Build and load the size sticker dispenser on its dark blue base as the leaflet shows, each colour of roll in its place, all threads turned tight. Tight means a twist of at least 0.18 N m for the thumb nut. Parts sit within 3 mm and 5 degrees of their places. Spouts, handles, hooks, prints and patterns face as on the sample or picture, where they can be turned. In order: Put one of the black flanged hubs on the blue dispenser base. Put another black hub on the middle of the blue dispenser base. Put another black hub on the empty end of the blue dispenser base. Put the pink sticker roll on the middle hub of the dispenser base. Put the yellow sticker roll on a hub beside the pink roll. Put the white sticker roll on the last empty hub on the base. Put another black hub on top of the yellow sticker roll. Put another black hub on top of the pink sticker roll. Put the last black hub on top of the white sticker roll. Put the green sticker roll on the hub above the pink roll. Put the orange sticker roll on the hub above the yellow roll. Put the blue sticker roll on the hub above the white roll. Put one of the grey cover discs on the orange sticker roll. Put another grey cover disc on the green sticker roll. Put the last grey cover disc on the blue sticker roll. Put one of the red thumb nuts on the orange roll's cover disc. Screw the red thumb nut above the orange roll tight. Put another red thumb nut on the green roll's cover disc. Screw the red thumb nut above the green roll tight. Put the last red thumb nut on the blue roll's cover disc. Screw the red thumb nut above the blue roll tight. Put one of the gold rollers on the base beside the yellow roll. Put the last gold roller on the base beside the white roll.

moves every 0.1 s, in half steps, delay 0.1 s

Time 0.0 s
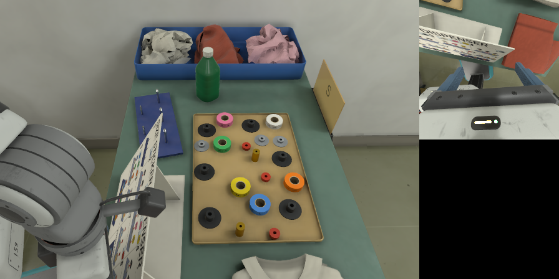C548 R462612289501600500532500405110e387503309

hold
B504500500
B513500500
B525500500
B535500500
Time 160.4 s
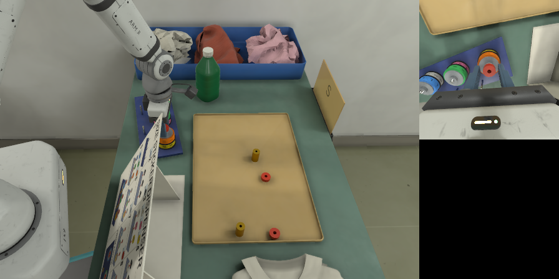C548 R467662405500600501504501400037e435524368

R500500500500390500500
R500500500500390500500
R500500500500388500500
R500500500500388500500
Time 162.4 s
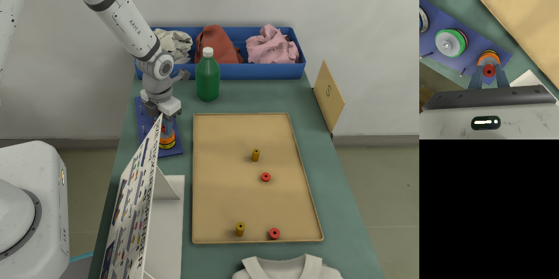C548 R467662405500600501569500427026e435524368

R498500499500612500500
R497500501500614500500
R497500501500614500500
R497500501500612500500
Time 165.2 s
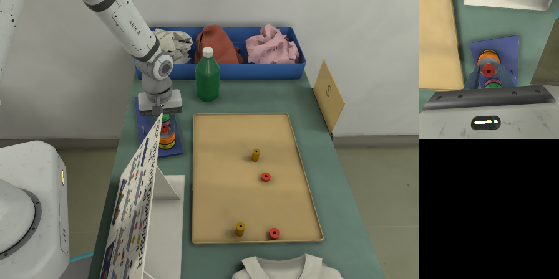C548 R467662405501600501403501475038e435524369

R500500500500388500500
R500498500500388500500
R500498500500390500500
R500500500500390500500
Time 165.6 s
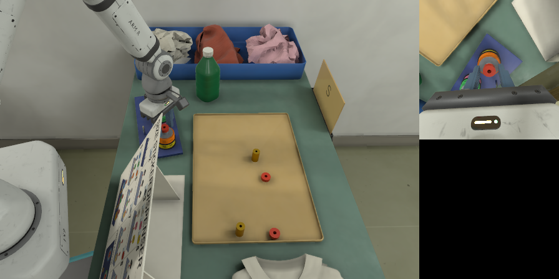C548 R467662405501600501449501414038e435524369

R500500500500388500500
R500500500500388500500
R499498497500388500500
R499500497500388500500
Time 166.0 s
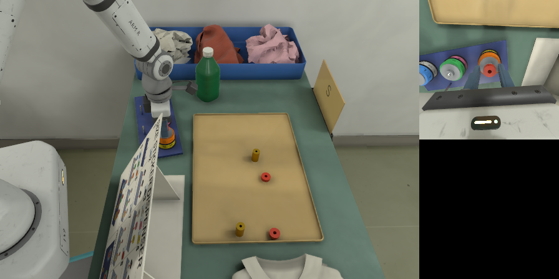C548 R467662405500600501524501403038e435524369

R500500500500388500500
R500500500500390500500
R500500500500390500500
R500500500500396500500
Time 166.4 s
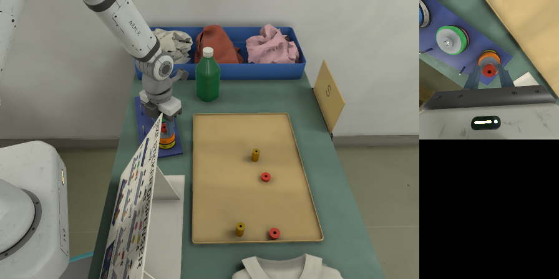C548 R467662405500600501585501447038e435524368

R500500500498430499500
hold
hold
R500498500500500500484
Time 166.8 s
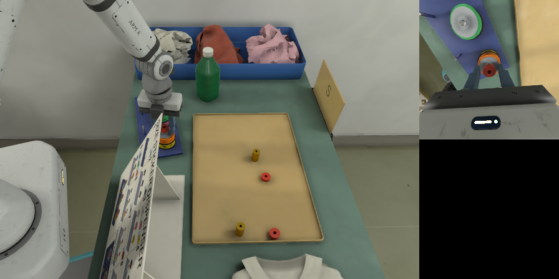C548 R467662405500600500599500485038e435524369

hold
hold
R500500500
hold
hold
